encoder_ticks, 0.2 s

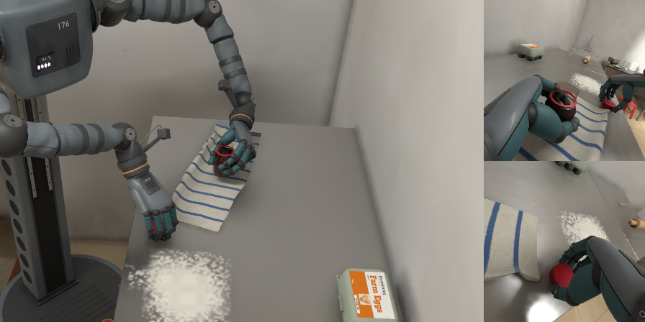R joints 80 14 -111 99 -144 73 -78, 453 18 17, 0 -1 -100, 100 0 0, 38, tips 15 19 124, 22 72 125, 4 73 125, -13 66 121, -28 68 109. L joints 51 73 -98 81 26 48 95, 415 238 56, 4 -87 -49, -96 10 -27, 25, tips 24 -26 123, 22 -65 123, 3 -67 124, -11 -44 55, -22 -42 50. Torso joints 793. Camera 1247 -625 1010, -52 59 -61, 71 70 8
2955,2211,790,3171,415,2877,1157,38,15,19,124,22,72,125,4,73,125,-13,66,121,-28,68,109,2627,2879,931,2965,2343,2589,3131,25,24,-26,123,22,-65,123,3,-67,124,-11,-44,55,-22,-42,50,793

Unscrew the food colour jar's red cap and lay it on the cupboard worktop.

2953,2211,790,3169,415,2878,1159,40,15,18,124,22,74,125,4,75,125,-13,69,121,-28,71,109,2628,2879,931,2966,2342,2588,3132,10,22,-71,100,20,-45,116,5,-44,114,-11,-44,56,-22,-42,51,793
